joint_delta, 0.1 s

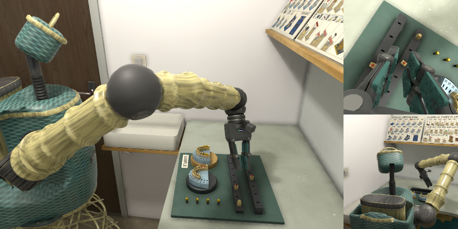R joints 129 22 51 95 -73 -89 139, 779 -148 122, 6 -46 -89, -99 -14 0, 19. Torso joints 493. Base. Camera 555 -885 646, -2 91 -40, 100 0 -4

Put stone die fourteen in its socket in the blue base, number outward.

R466464488408536474553500 T499 B500500500
